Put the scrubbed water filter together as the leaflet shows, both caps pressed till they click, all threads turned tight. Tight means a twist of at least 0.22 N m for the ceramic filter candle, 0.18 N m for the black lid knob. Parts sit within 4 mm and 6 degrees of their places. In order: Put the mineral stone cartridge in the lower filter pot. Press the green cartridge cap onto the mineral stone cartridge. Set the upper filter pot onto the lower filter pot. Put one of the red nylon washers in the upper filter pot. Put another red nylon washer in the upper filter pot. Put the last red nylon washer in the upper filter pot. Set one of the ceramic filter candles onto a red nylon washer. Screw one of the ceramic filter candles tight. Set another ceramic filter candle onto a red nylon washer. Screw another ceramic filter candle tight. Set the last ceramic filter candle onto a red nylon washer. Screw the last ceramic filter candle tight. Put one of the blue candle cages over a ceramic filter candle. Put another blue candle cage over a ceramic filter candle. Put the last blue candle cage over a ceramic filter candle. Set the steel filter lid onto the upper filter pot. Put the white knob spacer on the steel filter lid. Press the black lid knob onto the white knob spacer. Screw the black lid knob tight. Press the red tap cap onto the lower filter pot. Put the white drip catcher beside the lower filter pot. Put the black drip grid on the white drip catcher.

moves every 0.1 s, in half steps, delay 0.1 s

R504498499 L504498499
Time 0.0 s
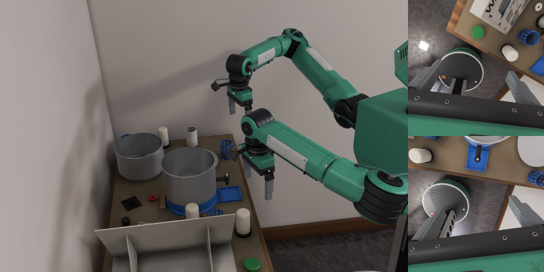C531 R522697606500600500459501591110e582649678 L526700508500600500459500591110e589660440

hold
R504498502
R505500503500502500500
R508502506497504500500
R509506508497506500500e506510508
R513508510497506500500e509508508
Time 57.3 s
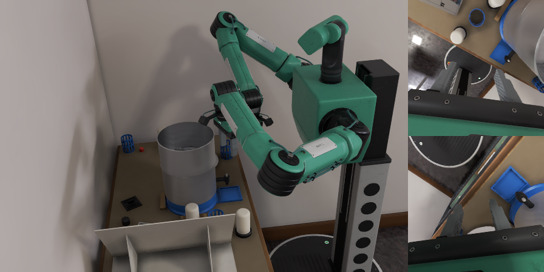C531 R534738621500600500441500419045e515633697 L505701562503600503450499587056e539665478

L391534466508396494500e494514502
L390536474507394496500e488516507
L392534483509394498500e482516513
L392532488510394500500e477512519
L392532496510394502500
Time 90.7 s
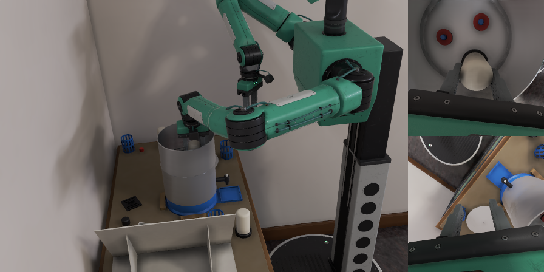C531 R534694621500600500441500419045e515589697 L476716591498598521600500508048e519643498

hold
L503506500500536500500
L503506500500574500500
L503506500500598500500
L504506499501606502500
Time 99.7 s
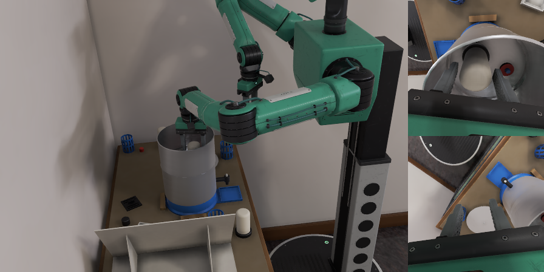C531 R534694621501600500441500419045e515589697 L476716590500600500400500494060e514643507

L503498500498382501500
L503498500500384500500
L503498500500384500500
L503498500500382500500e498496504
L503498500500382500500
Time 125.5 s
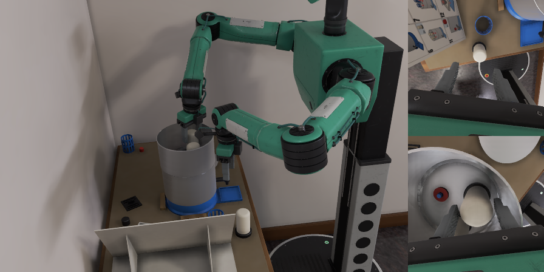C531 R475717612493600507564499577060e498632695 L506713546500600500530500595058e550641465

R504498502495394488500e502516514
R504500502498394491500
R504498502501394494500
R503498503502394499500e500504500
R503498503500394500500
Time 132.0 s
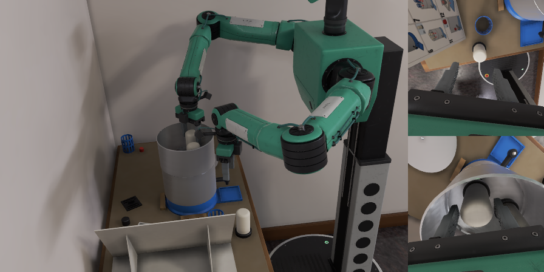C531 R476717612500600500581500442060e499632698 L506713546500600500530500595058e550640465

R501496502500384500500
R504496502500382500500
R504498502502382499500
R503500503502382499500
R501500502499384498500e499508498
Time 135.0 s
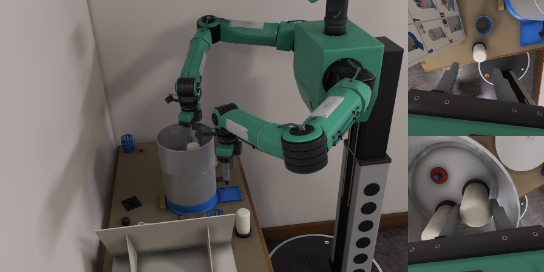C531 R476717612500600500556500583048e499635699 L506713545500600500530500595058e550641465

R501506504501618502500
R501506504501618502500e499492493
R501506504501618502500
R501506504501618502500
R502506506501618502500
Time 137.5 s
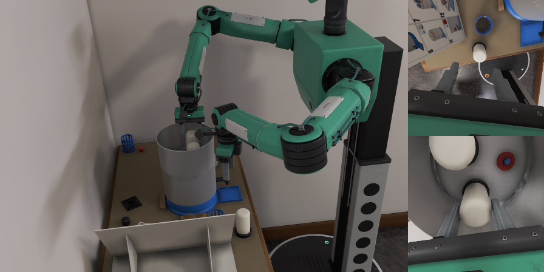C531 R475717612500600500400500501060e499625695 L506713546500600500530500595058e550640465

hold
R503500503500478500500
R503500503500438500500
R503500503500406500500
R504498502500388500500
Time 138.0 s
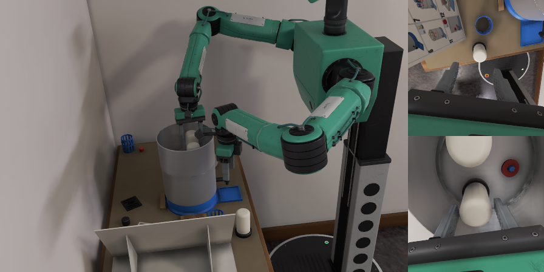C531 R475718612500600500407500462060e499627696 L506713545500600500530500595058e550640465

R504498502500382500500
R503500503500380500500
R501500502500378500500e498512501
R501498502500378500500
R501498502500380500500
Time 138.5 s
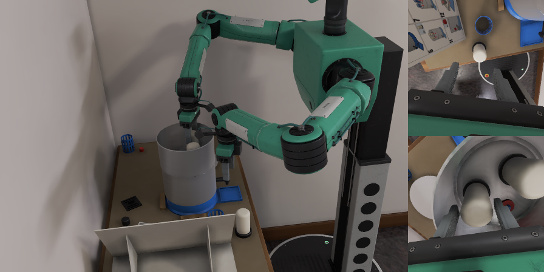C531 R476718612500600500482500402060e499630697 L506713546500600500530500595058e550640465

R503498503500380500500
R503498503500378500500e500508503
R503498503500378500500
R503498500500378500500
R503500500500380497500
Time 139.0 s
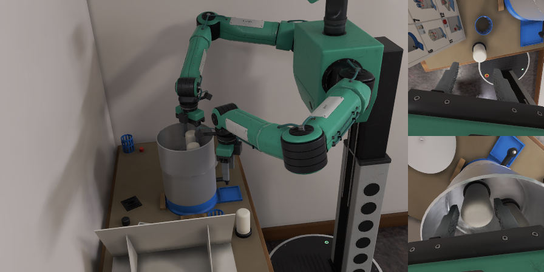C531 R476718612500600500586500450060e499633698 L506713546500600500530500595058e550641465

R501498502502380499500e499508498
R503498503500378500500
R504498502500378500500
R503500503499378498500
R501500502499380498500e499508498
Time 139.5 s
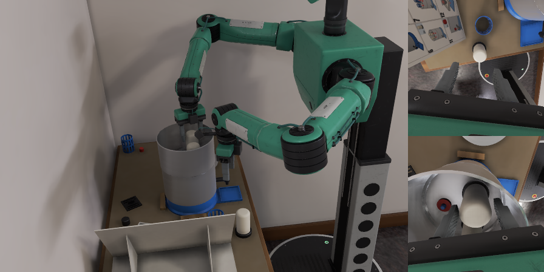C531 R476718612500600500583500556060e499635699 L506713545500600500530500595058e550641465

R501498502500380500500
R501498502500378500500
R503498503500378500500
R503498503500380500500e500502500
R504498502500380500500
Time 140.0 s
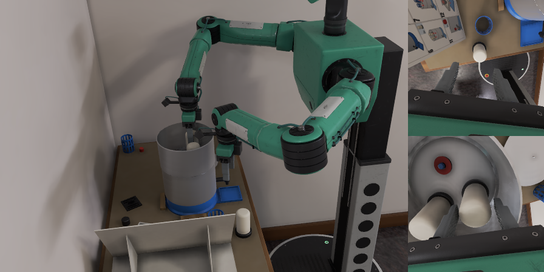C531 R476718612500600500497500600060e499637699 L506713545500600500530500595058e550641465

R503498500502384499500
R503500503502392499500
R501500502500420500500
R503498503500462500500
R503498503500490500460
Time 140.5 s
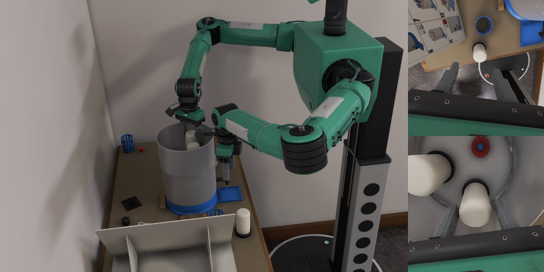C531 R476718612500600500419500559060e499638699 L506713546500600500530500595058e550641465

R501498502500500500460
R501498502500500500460
R501498502500500500490
R501502502500522500490
R501508502498560501490e499498496
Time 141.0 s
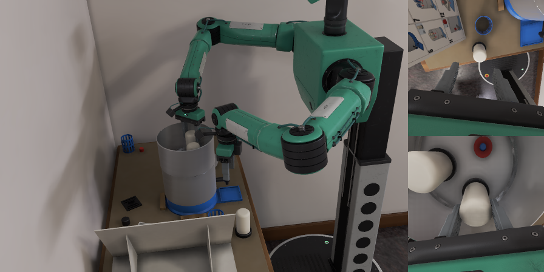C531 R476718612500600500422500563048e499638699 L506713546500600500530500595058e550641465

R501510502500590503500
R501512502500608503500
R500512503500616503500
R500512503501618502500
R501512504501618502500e499498496
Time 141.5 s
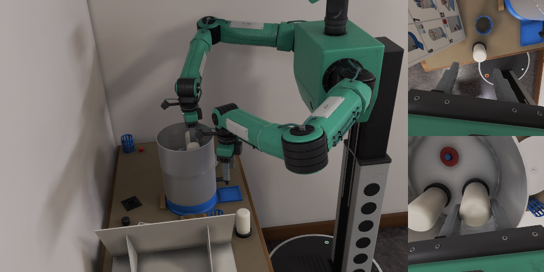C531 R476718612501600500496500600048e499637699 L506713545500600500530500595058e550641465

R501512504501618502500
R501512504501618502500
R499510506501618502500
R501510507501618502500
R501510507501618502500e498496491
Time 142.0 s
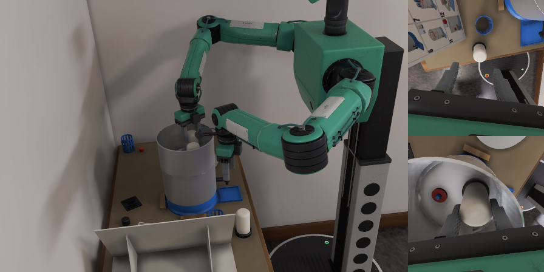C531 R476718611501600499591500541048e499636699 L506713545500600500530500595058e550641465

R502510506503618500500
R502510506503620500500
R504510507503620500500
R504510507503618500500
R505510506503618500500e498498491
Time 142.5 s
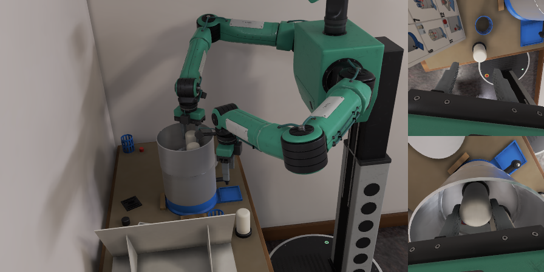C531 R475718611500600499579499439048e499634699 L506713545500600500530500595058e550640465

R505510506502618499500e498492488
R505510506502618499500
R505510506502618499500
R507510505502616499500
R507510505502610499500
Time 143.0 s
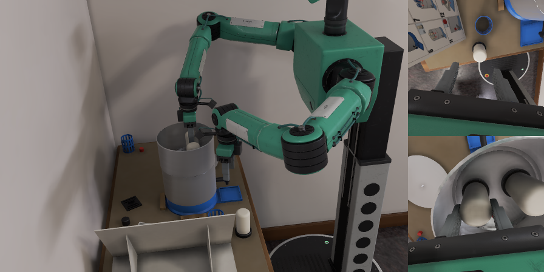C531 R475718612499600499484499401048e499632697 L506713545500600500530500595058e550641465

R505510503500594500500
R505510503500572500500
R505510503500556500500e498498491
R505510503500550500500
R504510502500538500500
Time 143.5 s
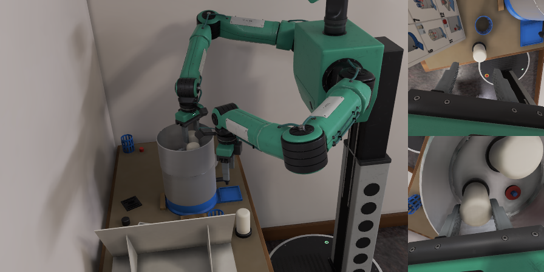C531 R475718612500600500428500431048e499630697 L506713546500600500530500595058e550640465

R504510502500520500500
hold
hold
R504510502500504500510
hold
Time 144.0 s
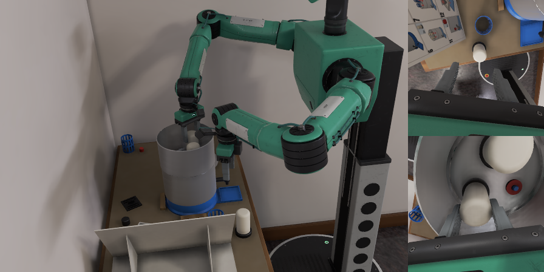C531 R475718612500600500423500436048e499630697 L506713546500600500530500595058e550640466

hold
hold
hold
hold
hold
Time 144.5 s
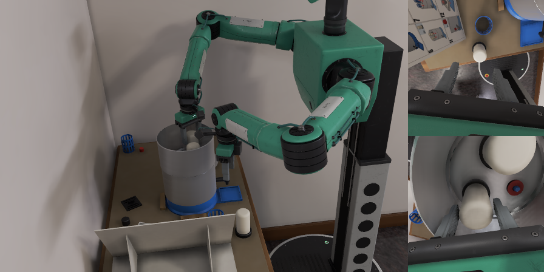C531 R476719612500600500422500437058e499630696 L506713545500600500530500595058e550640465

hold
R501476502
R503452500
R504434499
R507428499500498500510
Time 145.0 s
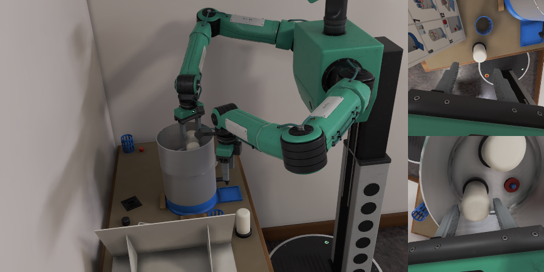C531 R476711612500600500422500437058e500626697 L506713546500600500530500595058e550640465

R513428500500488500500
R524434504500478500500
R530444509500476500500
R529456513500482500500
R519474510500490500500
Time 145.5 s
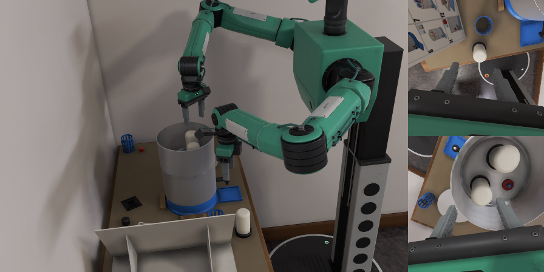C531 R481695613499600500433499426068e503618702 L506713545500600500530500595058e550640465

R508490506
hold
hold
hold
B500500506
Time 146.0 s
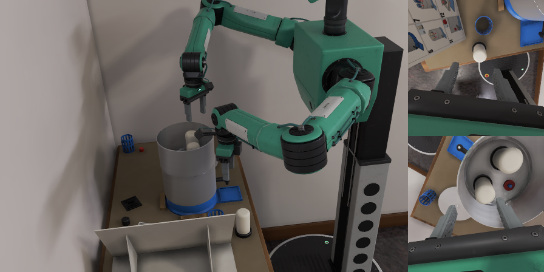C531 R481694613499600500434500425068e503618702 L506713545500600500530500595058e550640465

B500500518
B500500532
B500500544
B500500555
B500500564
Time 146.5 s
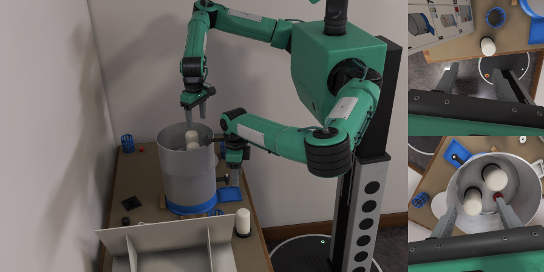C531 R482694599499600500442499418068e496618692 L513713534500600500520500598058e563640460

B500500570
B500500575
B500500577
B500500577
B500500574
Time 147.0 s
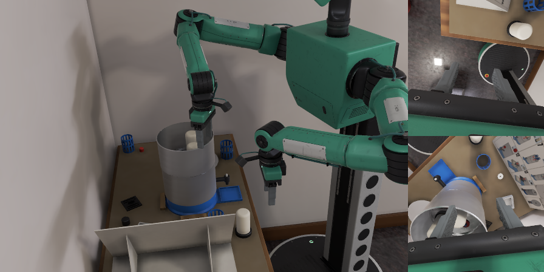C531 R492694560499600500469500405068e477618650 L541713507499600500490500599058e614640451

B500500568
B500500559
B500500550
B500500538
B500500526
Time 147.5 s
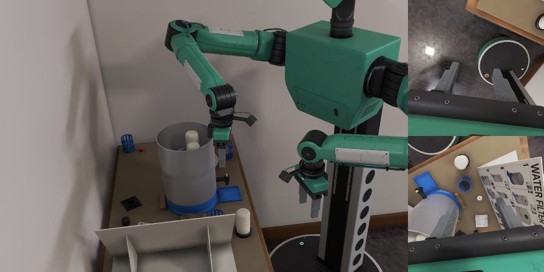C531 R506694535499600500489500401068e472618620 L565713493499600500470500595058e647640453

B500500512
hold
hold
R505518509500498500500
R513542515500496500500
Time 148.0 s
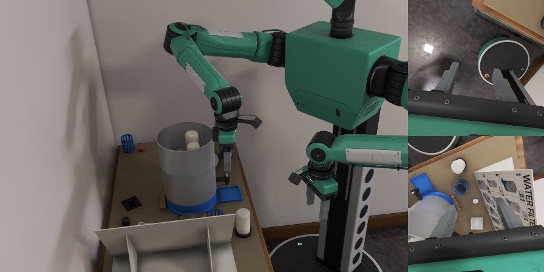C531 R508696533499600500492500400068e472618617 L567713492499600500468500595058e651640454

R519574523500492500500
R523598531500488500500
R525612536500486500500
R526614538499484498500e492560494
R525616536499484498500e495560491
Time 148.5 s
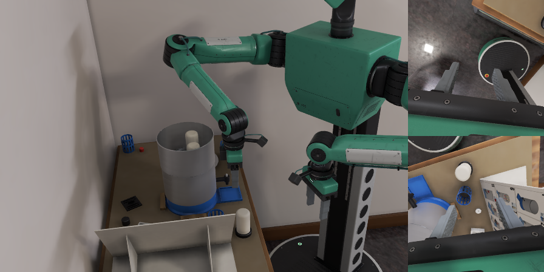C531 R514721541500600500503500400068e470631616 L567713492499600500468500595058e650640454

R525616536500484500500e497562490
R521616535500484500500e501570486
R520610530500486500500e503568487 Le499502498
R512586521500490500500e505556488
R507558512e505538491
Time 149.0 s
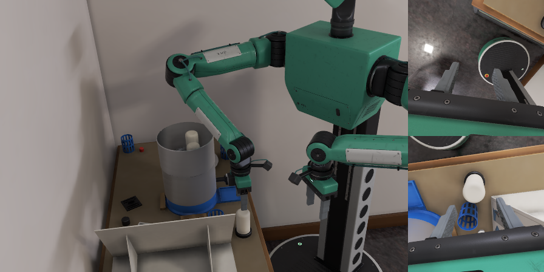C531 R519750548501600500516500401068e470648612 L567713492499600500468500595058e651641454

R502528506
hold
R500498503
R500498503500498500500
hold
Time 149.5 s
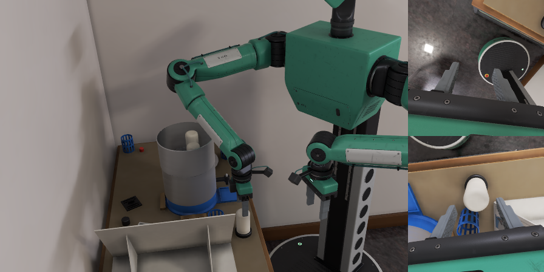C531 R519754548501600500517500401068e471650612 L567713492499600500468500595058e650641454

hold
hold
hold
R501498502
R503498500
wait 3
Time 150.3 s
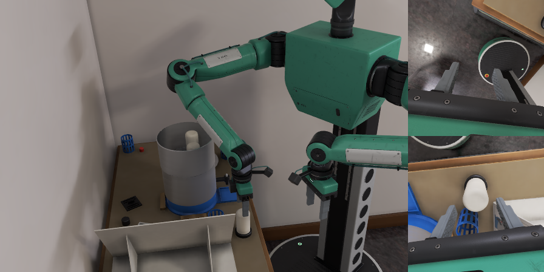C531 R519754548501600500517500401068e471650612 L567713492499600500468500595058e650641454

R501522504
R502546506
R504554505
R503546503
R500526503
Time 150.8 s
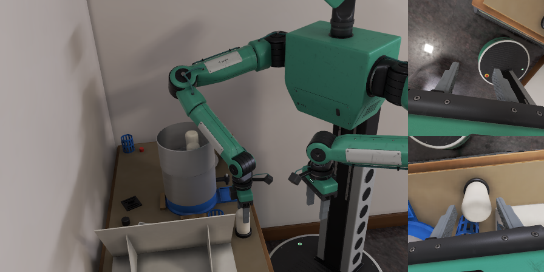C531 R520764548501600500517500401068e472657610 L567713492499600500468500595058e650641454

R500508503
hold
R503498503498500501460
R501498502498500501460
R500498503500500500460
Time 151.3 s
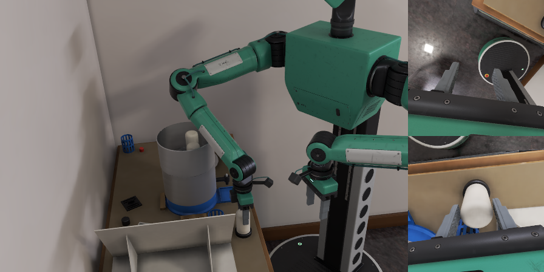C531 R520765548500600500517499401049e472658610 L567713492499600500468500595058e650641454

R500498503500500500490
R500498503500500500490
R500498503500500500490
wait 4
R500478503500494500500e499480496
R497452503500484500500
